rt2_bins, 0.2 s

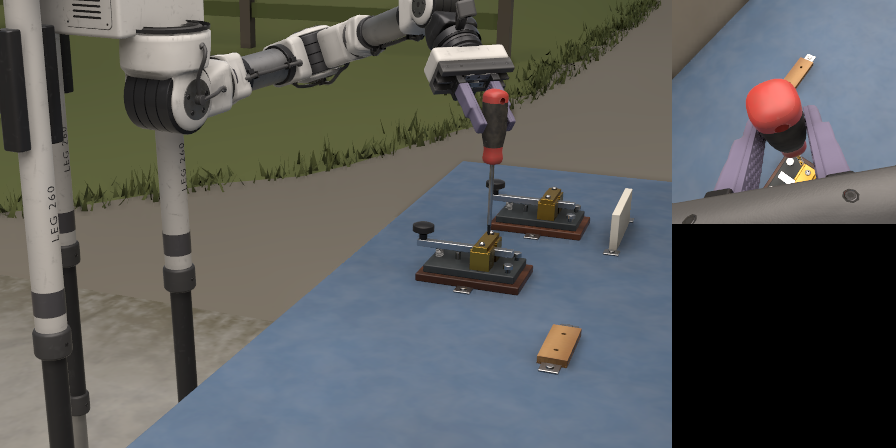R 723 85 1088, 60 -52 -61, -65 -76 0, 33. Base. Camera 1183 -1183 1375, -46 83 -31, 87 49 0

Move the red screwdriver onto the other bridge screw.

0 128 128 128 128 128 128 252 128 128 128
